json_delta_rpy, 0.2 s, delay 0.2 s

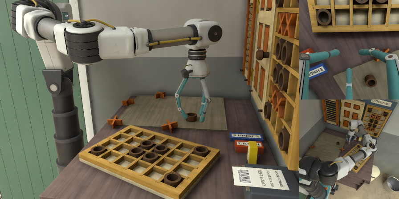R 622 -241 97, 0 0 -100, -52 86 0, 57, tips 0 -36 199, 30 17 200, -31 17 200. Base. Camera 600 -1120 458, -15 93 -32, 99 14 -4

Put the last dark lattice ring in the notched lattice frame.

{"arm": {"position": {"x": -4.6, "y": 46.8, "z": -1.3}, "rotation": {"roll": 0.1, "pitch": 0.3, "yaw": -0.4}}}
